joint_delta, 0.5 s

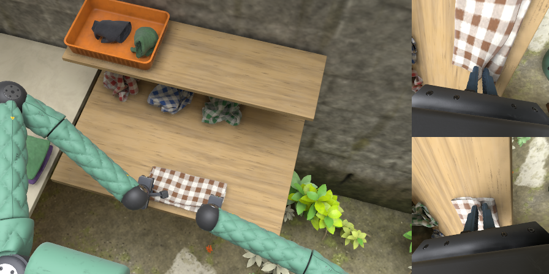R joints 55 59 -79 141 34 -87 171, 552 -199 32, 49 0 -87, -87 -1 -49, 11. L joints 100 29 -127 137 42 -75 31, 554 59 32, 50 1 -87, -87 -1 -50, 11. Torso joints 648. Base. Camera -19 -317 1705, 45 12 -89, 28 -96 1

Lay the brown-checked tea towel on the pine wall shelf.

R483497526500531486479500 L501501504503527509493500 B500500500
